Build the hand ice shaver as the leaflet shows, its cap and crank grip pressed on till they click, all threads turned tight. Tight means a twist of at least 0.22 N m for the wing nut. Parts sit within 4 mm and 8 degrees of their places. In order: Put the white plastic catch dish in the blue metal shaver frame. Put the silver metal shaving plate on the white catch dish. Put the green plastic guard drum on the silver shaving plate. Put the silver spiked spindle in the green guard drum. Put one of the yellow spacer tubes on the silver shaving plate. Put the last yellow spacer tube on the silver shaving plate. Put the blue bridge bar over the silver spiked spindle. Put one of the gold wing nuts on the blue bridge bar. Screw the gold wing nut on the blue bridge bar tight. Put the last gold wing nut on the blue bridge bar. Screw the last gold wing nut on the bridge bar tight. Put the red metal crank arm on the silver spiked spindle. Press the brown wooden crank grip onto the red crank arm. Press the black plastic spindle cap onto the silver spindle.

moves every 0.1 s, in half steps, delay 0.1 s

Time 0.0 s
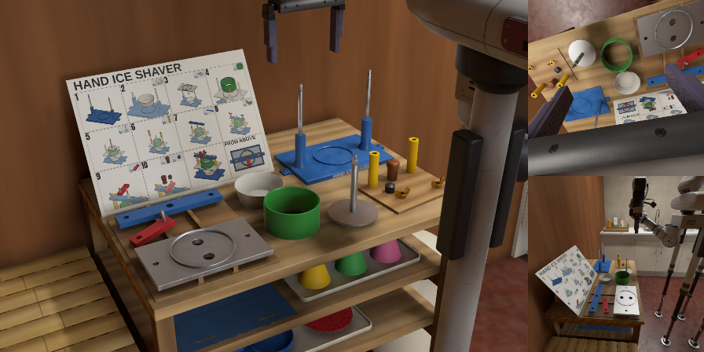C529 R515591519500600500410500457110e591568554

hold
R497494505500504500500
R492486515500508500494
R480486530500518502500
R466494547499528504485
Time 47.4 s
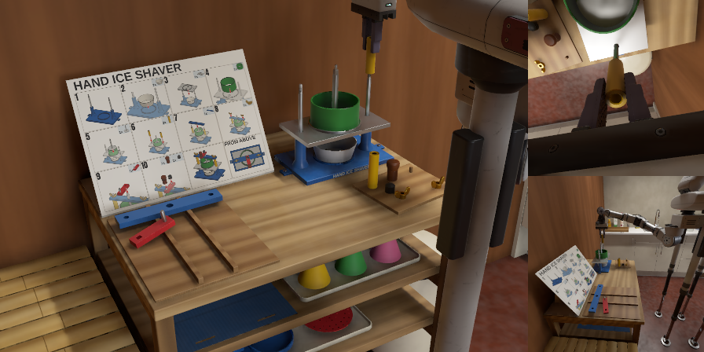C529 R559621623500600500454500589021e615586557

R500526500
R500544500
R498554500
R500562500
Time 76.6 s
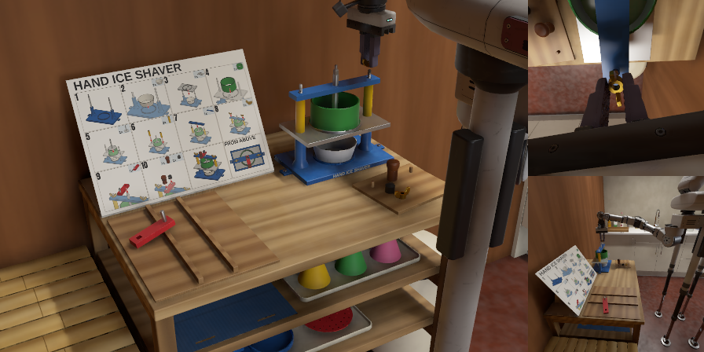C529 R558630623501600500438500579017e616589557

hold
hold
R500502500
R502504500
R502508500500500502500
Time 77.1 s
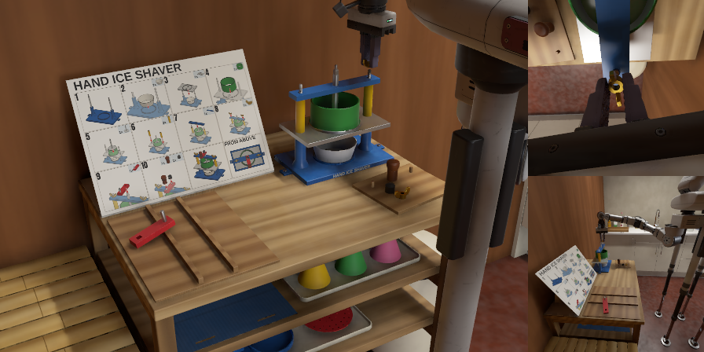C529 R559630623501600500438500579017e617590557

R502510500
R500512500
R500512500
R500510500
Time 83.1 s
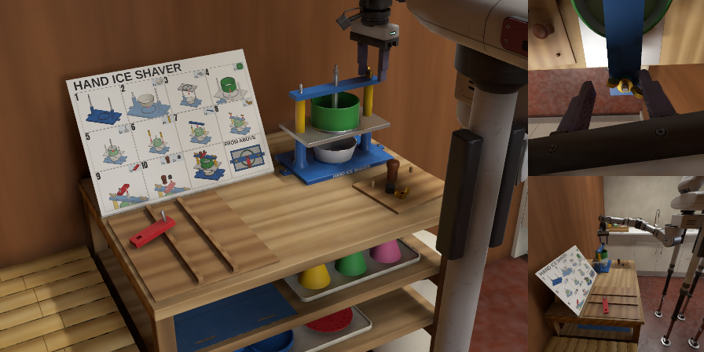C529 R562637622500600500438500579052e621592556

R534500453
R494498441
R457498448
R437500479
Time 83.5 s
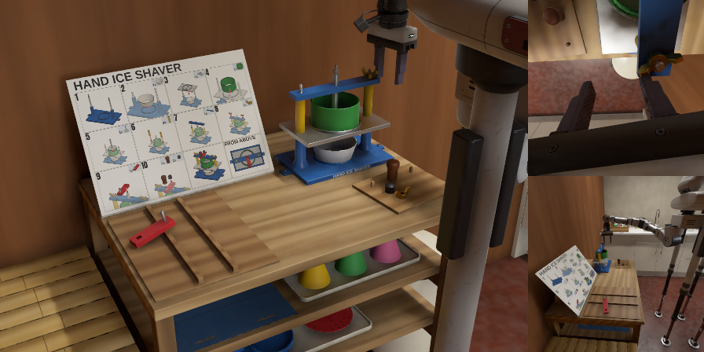C529 R569637615500600500439500579052e631592551

R437502514
R466502545
R504502561
R541502551
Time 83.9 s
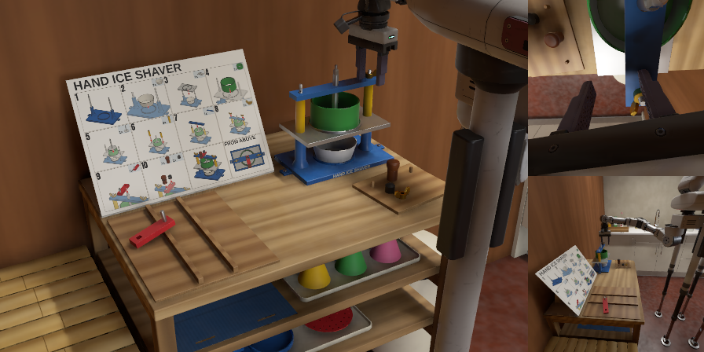C529 R558637616500600500438500579051e623592555

R566502524
R540500505
R474500504
R439500506
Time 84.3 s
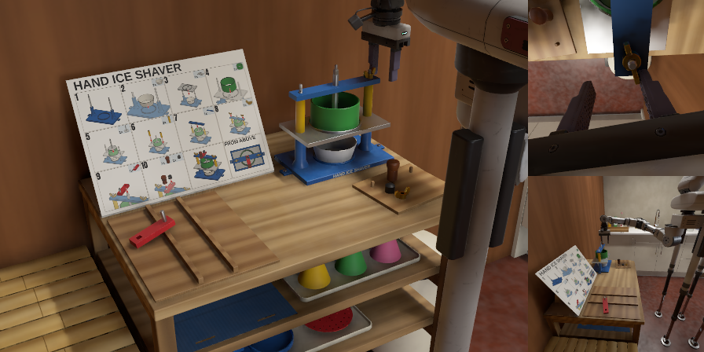C529 R567638623500600500438500579052e624593555

R458502504
hold
hold
hold
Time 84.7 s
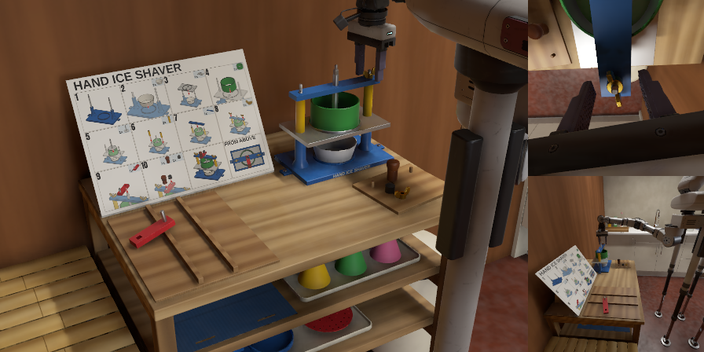C529 R559638624500600500438500579052e618593557

R498500500500500500460
R500500500500500500460
R500500500500500500460
R500500500
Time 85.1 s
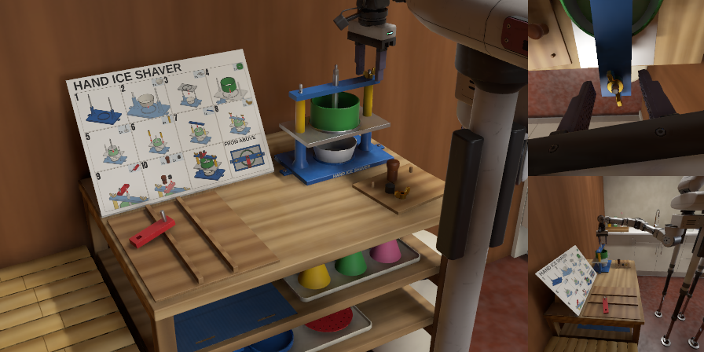C529 R559637624500600500438500579052e618593557

R500500500500500500461
hold
hold
hold
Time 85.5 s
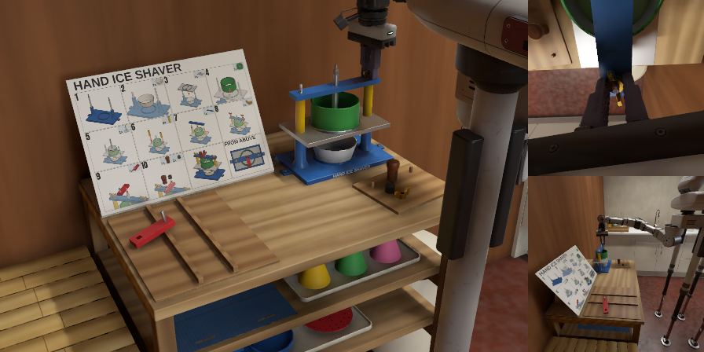C529 R559638623500600500438500579017e618593557

hold
hold
R500500500500518500500
R500500502500550500500
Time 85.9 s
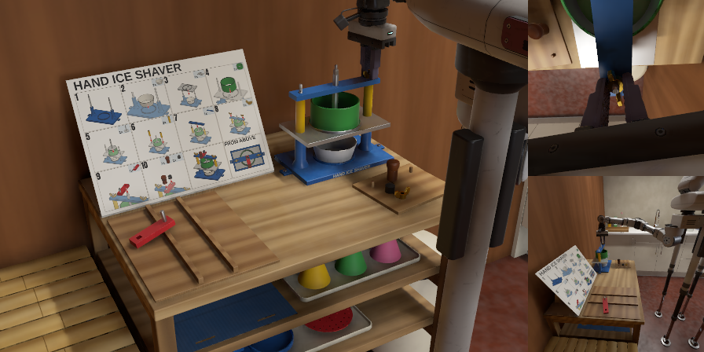C529 R559638623500600500439500579017e618593557

R500500502500574500500
R500500502500582498500
R498500501500584498500
R498500501500584500500
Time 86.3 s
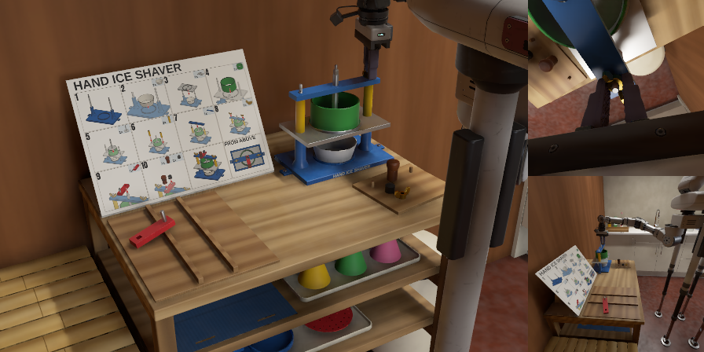C529 R559638623500600500486501599016e618591557

R498500501502584500500
R498500501502586499500
R500498502500576498500
R500500500500476500500
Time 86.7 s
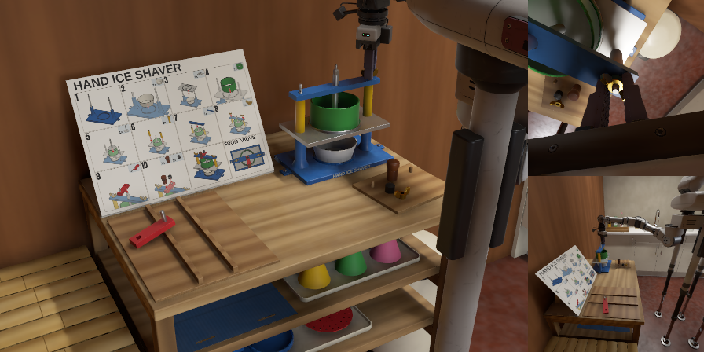C529 R559638623500600500543500590016e618589556

hold
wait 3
R500500500500498500516
hold
hold
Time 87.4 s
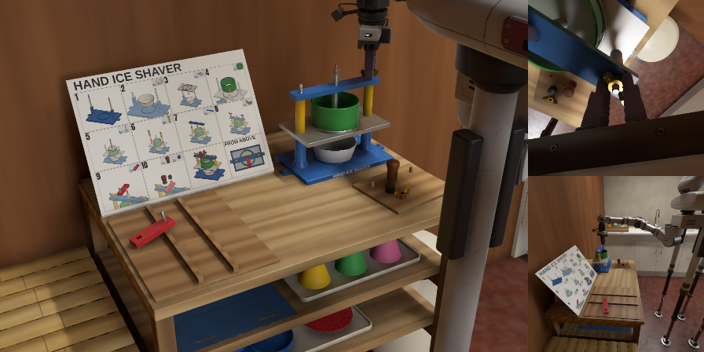C529 R559638623500600500527500596016e618590557

hold
hold
hold
R500496500
R500484500
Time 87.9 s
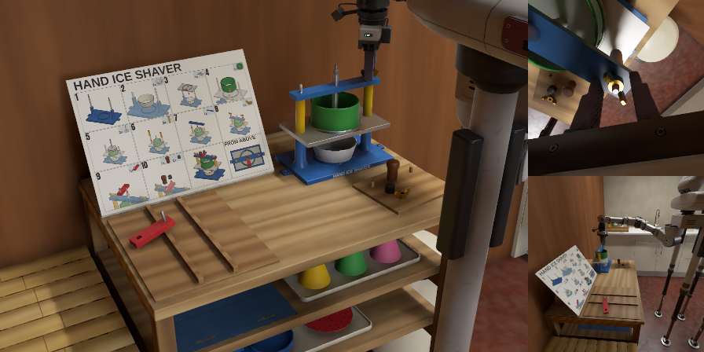C529 R559638623500600500527500596032e618590557

R503470497
R508458485500496500500
R516456467500490500496
R525464438500484502500
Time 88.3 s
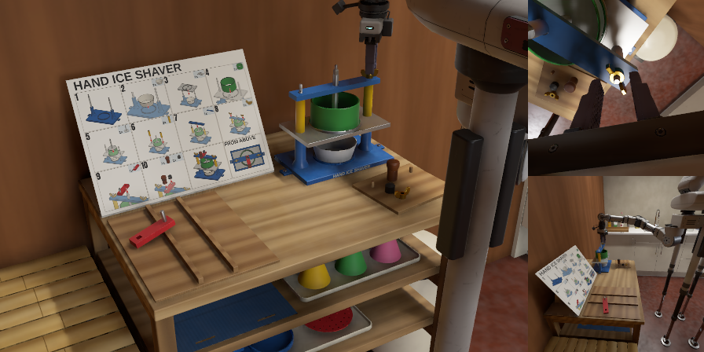C529 R560632622500600500525500597032e619587556

R529486414500476502500
R531520398500466500500
R525552395500456500500
R520574398498452500500
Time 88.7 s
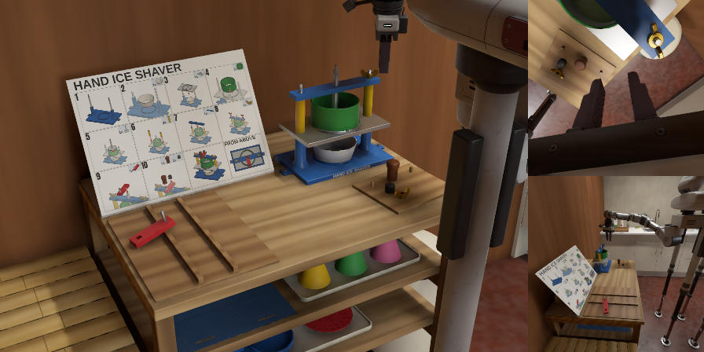C529 R565630606500600501509499600028e633585547

R515586405498450500495
R512594408498450501500
R511596412498450501500
R510598416500454500500
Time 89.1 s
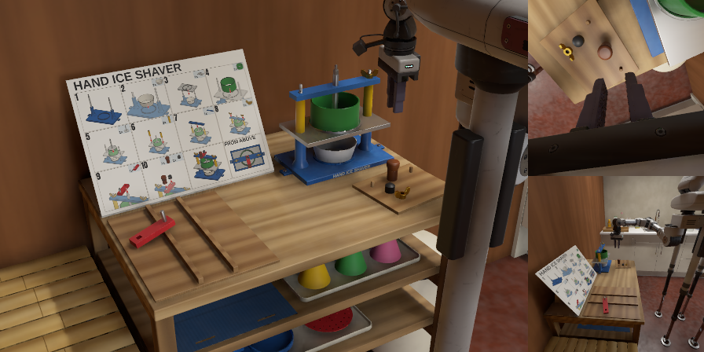C529 R569647585500600500473500596023e647593540

R507596419500460500500
R507584428500468500500
R506566440498476500500
R506542458498486500500
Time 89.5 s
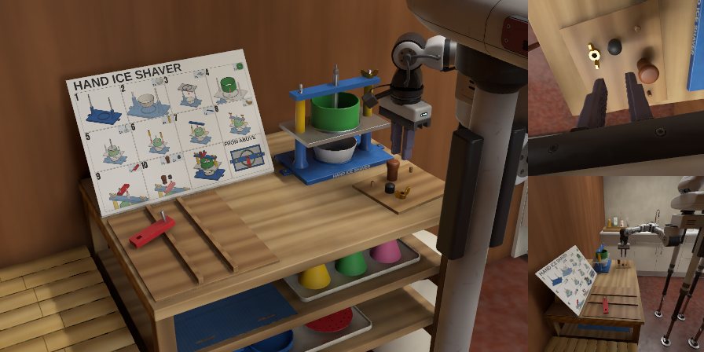C529 R571666568500600500446500584023e654604534

R504524474
R503510488500498500500
hold
hold
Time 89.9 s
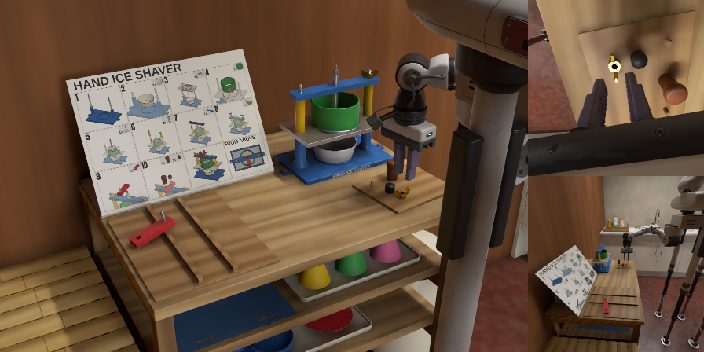C529 R572673562500600500440500580023e656606532

hold
hold
R498516500500502500500
R497532497500504500500
R497540495500504500500
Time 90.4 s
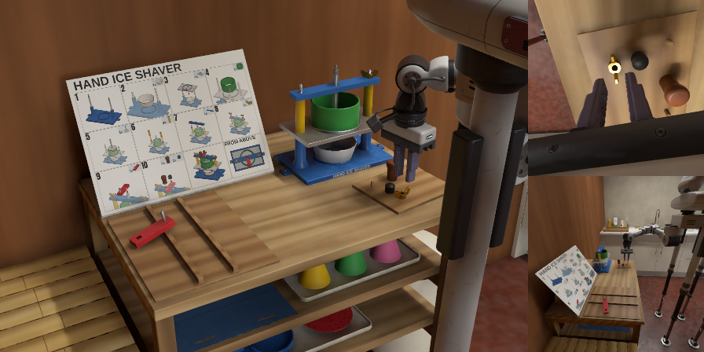C529 R572675562500600500441500581023e656607532

R497538495
R499524498500502500500
hold
R500500500
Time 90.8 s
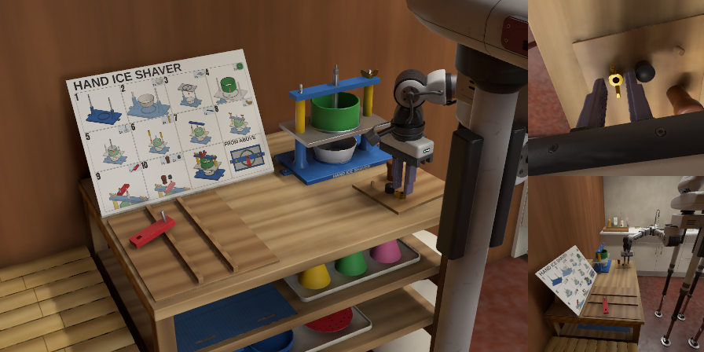C529 R571681561500600500443500582023e656610533

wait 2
R500504500
R500506500
R500508500
R500510500
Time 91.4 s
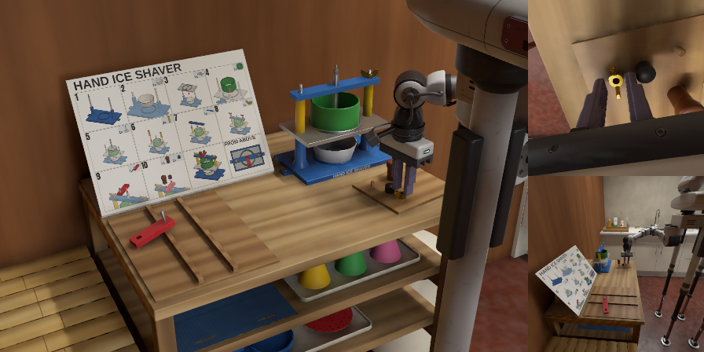C529 R571682561500600500443500582023e656611533

R500510500
R500510500
R500510498
R500508498
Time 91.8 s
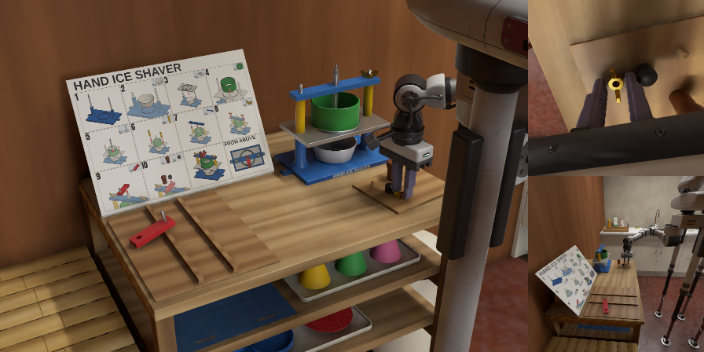C529 R571684561500600500443500582023e655612533

R500504500
hold
hold
hold
R500500500502500500477
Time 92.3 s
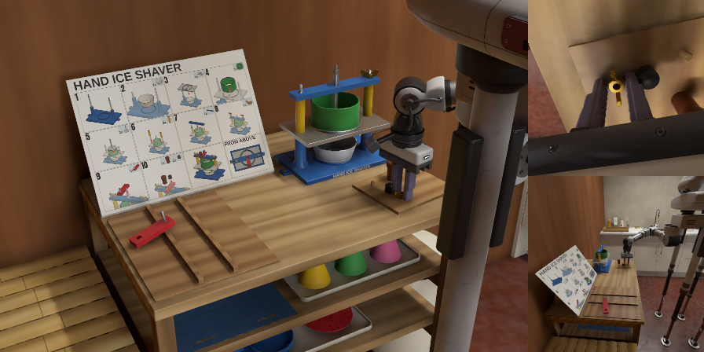C529 R571685561500600500443500582023e655612533

hold
R500500500500500500500
hold
hold
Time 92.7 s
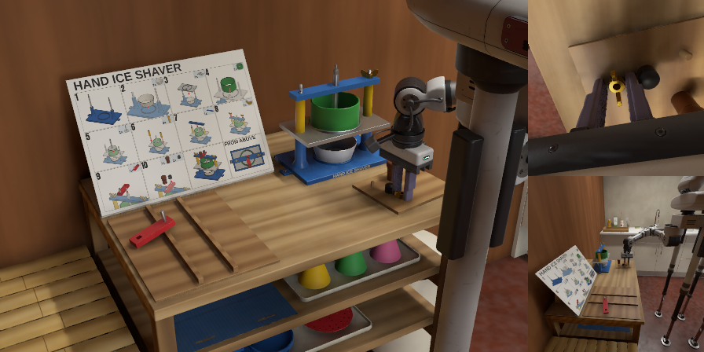C529 R571685561500600500443500582023e656612533

hold
hold
hold
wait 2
R500486500e505504497
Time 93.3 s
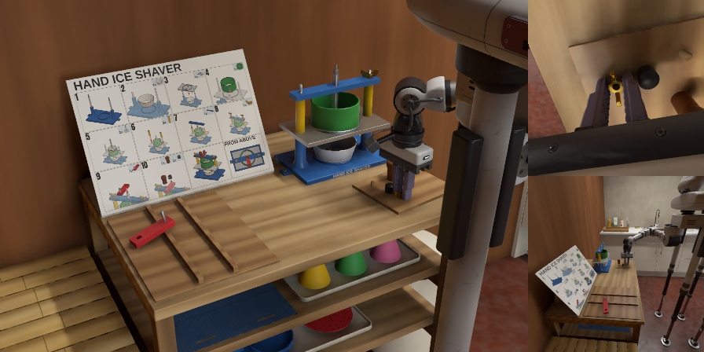C529 R571685561500600500443500582017e656612533

R500470502
R493446504
R479424511
R458408523
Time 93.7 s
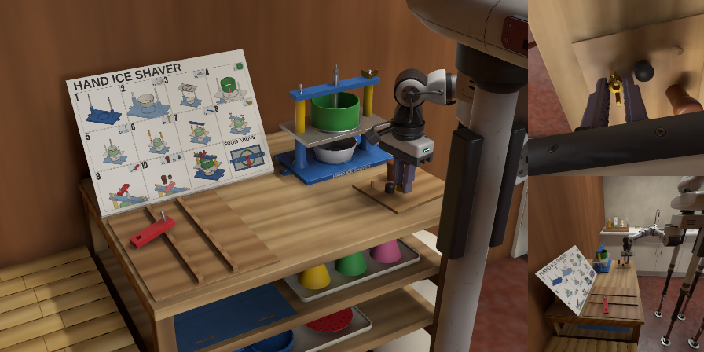C529 R571679561500600500443500582017e656610533

R439402533
R427404540500500502500
R421408545
R418414550
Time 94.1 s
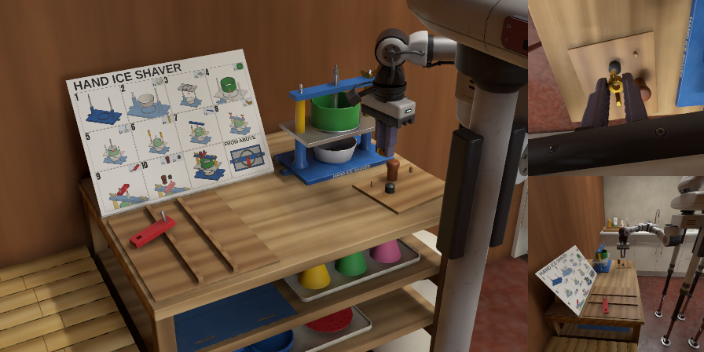C529 R559659568500600500443500582017e646600542

R416418552
R415424556
R413428561
R412436567
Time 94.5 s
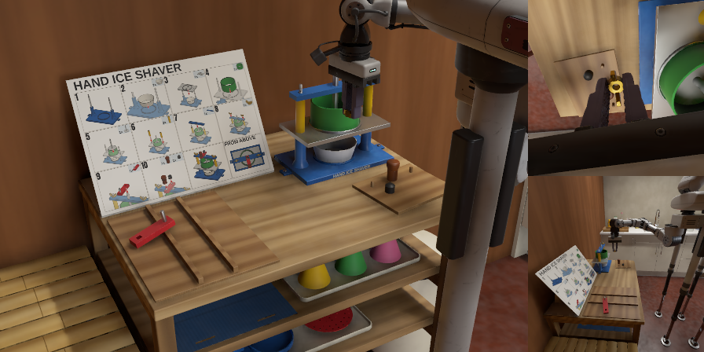C529 R541641579499600500443500582017e628591553

R413446572
R423464572
R437482567
R458498554
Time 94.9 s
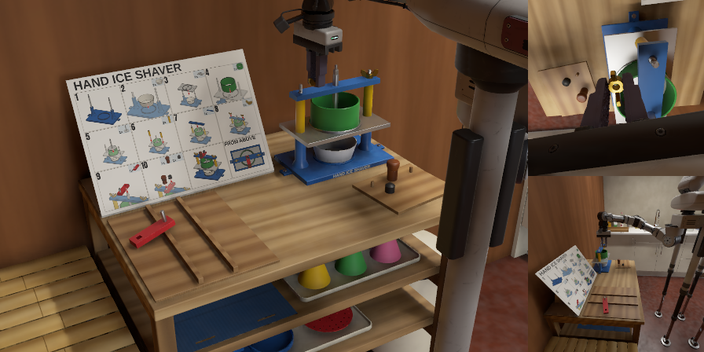C529 R524629593499600500443499582017e606586559

R477506536
R493508519
hold
R500502500
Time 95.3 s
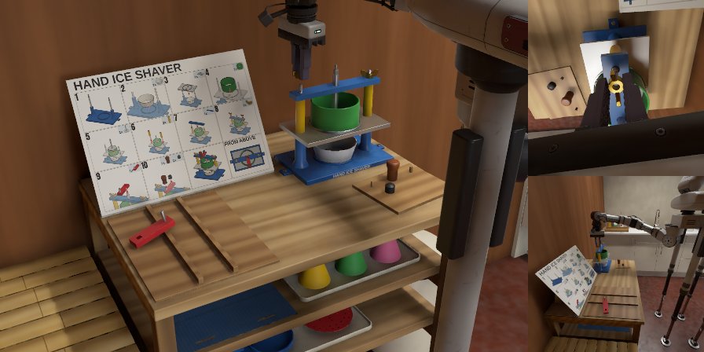C529 R517629601499600501443499582017e597587561

hold
hold
R500504498
R499506498
R499508498
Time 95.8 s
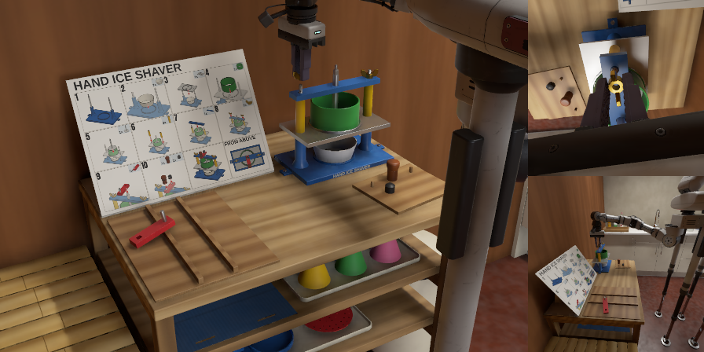C529 R517630601499600501443498582017e597587561

R497508497
R499510498
R498510500
R500510500
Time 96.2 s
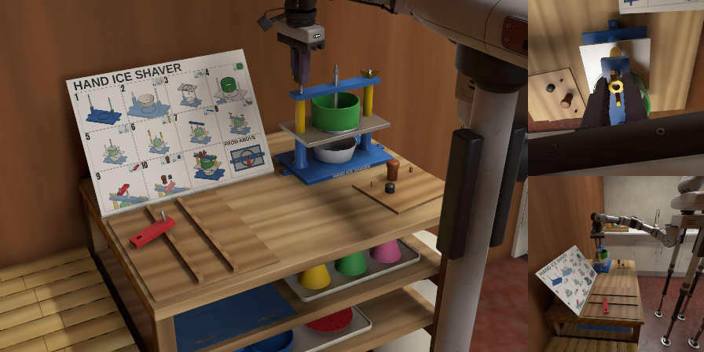C529 R517632601499600501443499582017e597588562

R500510500
R500514500
R500512500
R500510500
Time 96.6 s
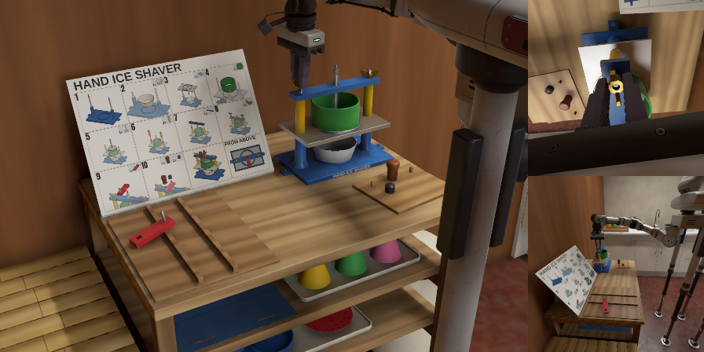C529 R517634601499600501443499582017e597589562

R500510500
R500510500
R500508500
R500500500
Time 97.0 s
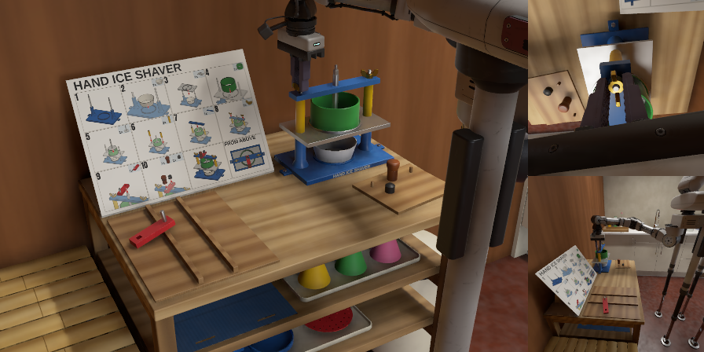C529 R517636601499600501443499582017e598590562

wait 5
R500500500500500500535
hold
hold
hold
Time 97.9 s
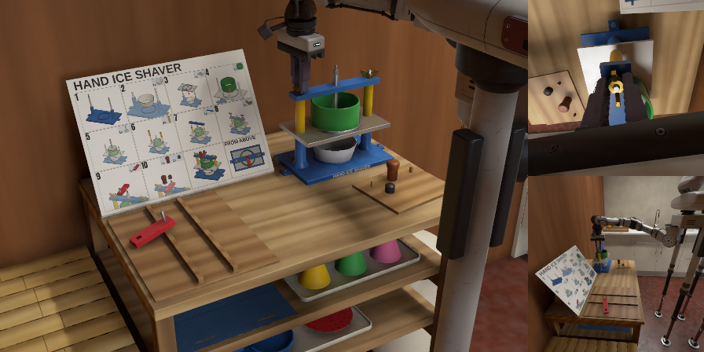C529 R517636601499600501443499582019e598590562

hold
hold
R498500500
R489500502
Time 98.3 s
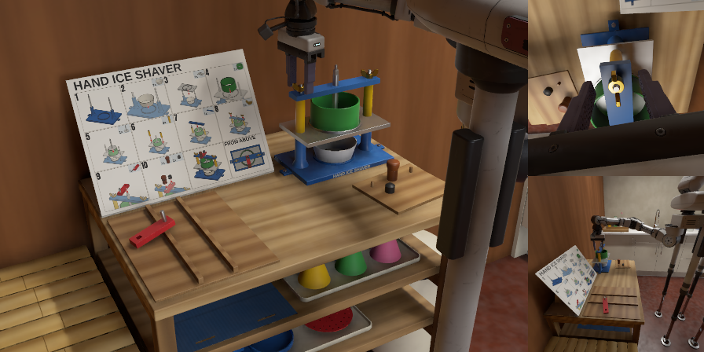C529 R517636601499600501443499582052e598590562

R479500503
R461502509
R443502515
R455502532
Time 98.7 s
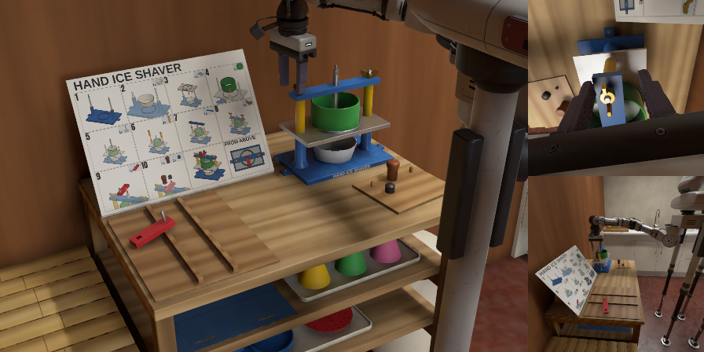C529 R513636602499600501443499582052e593590563

R485502554500500498500
R523500557
R556500542500500500500
R566500510
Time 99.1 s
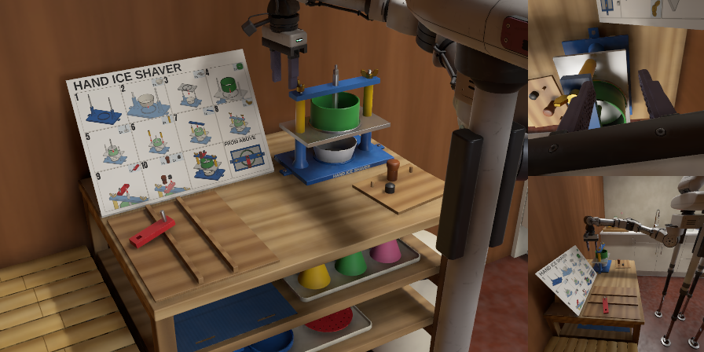C529 R510636612500600500443499582052e584591563

R554500472
R515500446
R480500440
R448500459
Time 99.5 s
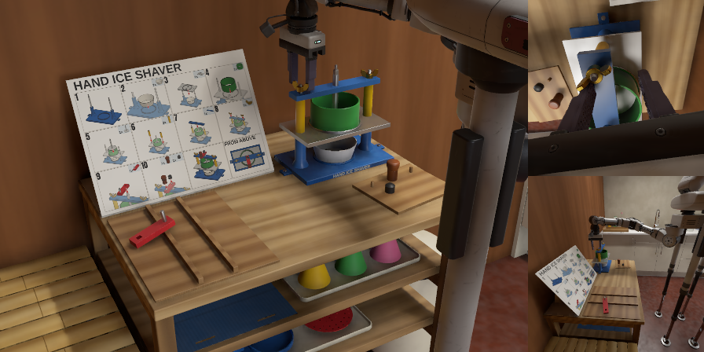C529 R517636606499600501443499582051e595591562

R431500488
R446500526
R481502555
R523502559
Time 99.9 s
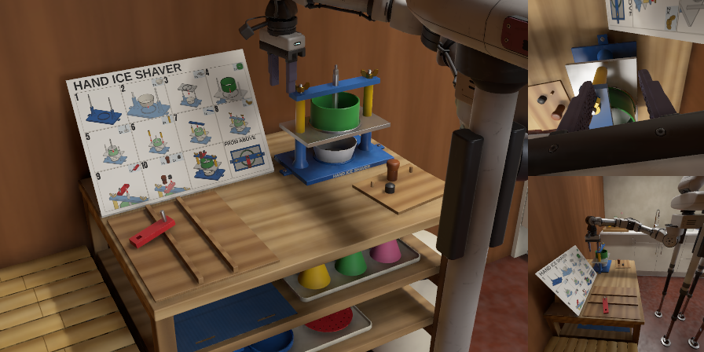C529 R507636606500600500443499582052e586591563

R556502542
R566500510
R556500474
R519498447
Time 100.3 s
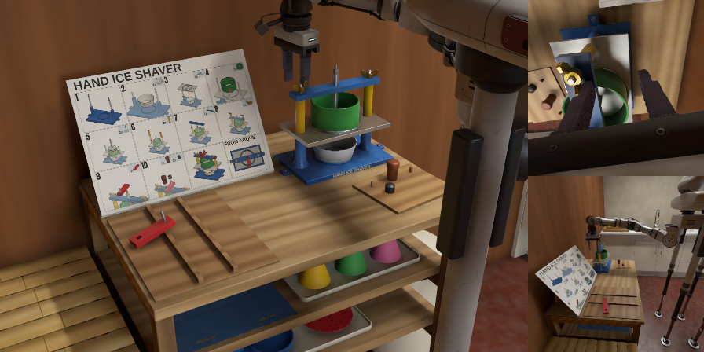C529 R515637613499600500443499582051e589592563

R480498438
R449500457
R431500488
R446502526
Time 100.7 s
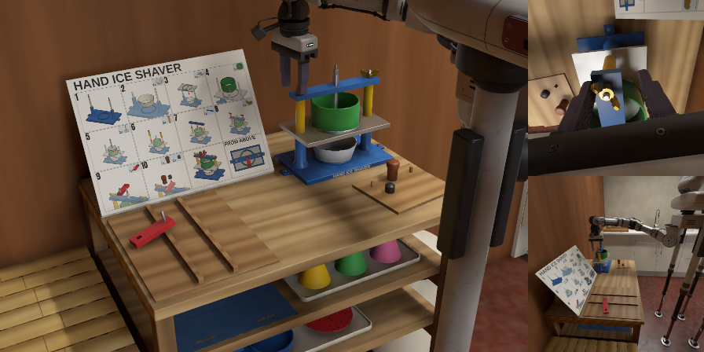C529 R512637602500600501443499582052e593590563

R479502555
R521502559
R555502546
R565500512
